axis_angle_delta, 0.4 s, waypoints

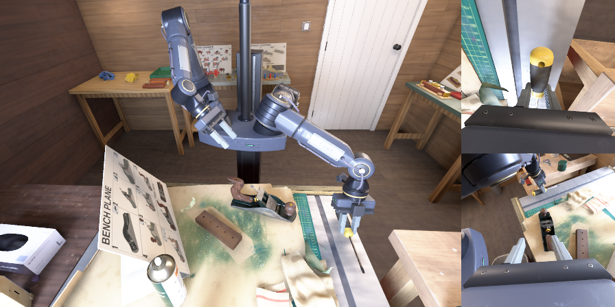R 430 28 262, 11 70 -71, 98 -18 -2, 54. L 552 449 35, 33 4 -94, -16 99 -2, 27. Base. Camera 1038 204 670, -77 -22 -59, -24 97 -5

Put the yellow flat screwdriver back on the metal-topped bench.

right position: 0.0 0.0 0.0; rotation: -0.31 -0.95 -0.07 0.8
left position: 0.0 0.0 -1.2; rotation: 0.20 -0.51 -0.84 0.6; gripper: 0.0
base: 0.0 0.0 0.0
